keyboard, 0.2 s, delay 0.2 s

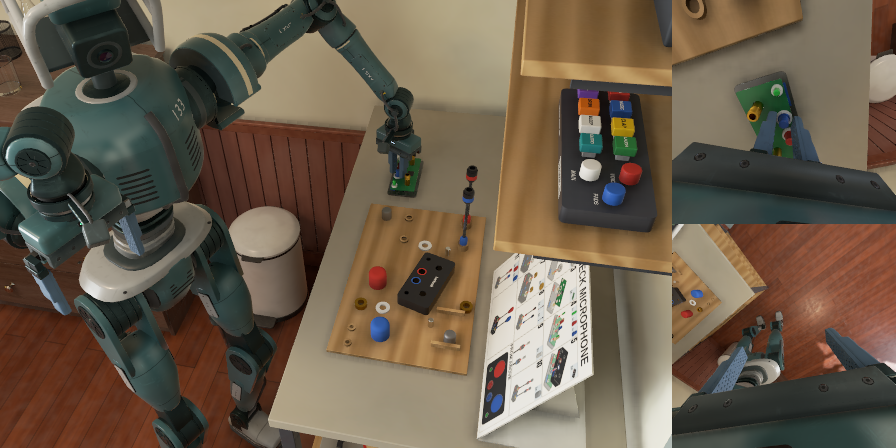R -339 619 567, 0 100 0, -60 0 -80, 110. L 99 1113 1344, 0 100 1, -73 -1 68, 22. Base. Camera 1152, -4 69 72, 100 6 0

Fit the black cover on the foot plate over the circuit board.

L> d1 r18 s2 z40
